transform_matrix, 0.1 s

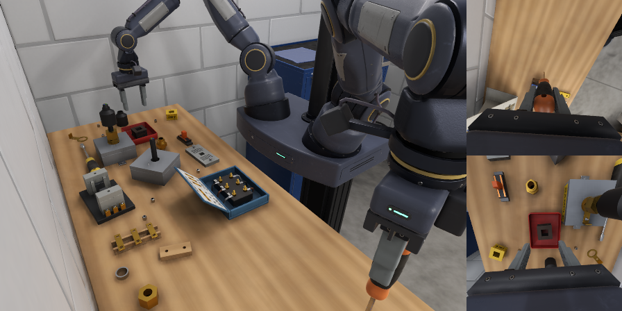R 433 -428 979, 0 0 -100, 100 6 0, 58. L 487 539 1144, 0 0 -100, -98 -21 0, 33. Base. Camera 762 628 1425, -49 -69 -53, -81 58 0
right matrix: -0.056 0.998 0.004 0.433 0.998 0.056 -0.005 -0.428 -0.005 0.004 -1.000 0.979; gripper: 0.058
left matrix: 0.206 -0.979 0.000 0.487 -0.979 -0.206 -0.001 0.539 0.001 0.000 -1.000 1.144; gripper: 0.033
base: 0.000 0.000 0.000

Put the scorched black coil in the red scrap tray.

right matrix: -0.019 1.000 -0.002 0.417 1.000 0.019 0.003 -0.435 0.003 -0.002 -1.000 1.029
left matrix: 0.206 -0.979 0.001 0.487 -0.979 -0.206 -0.002 0.538 0.002 0.000 -1.000 1.144; gripper: 0.000
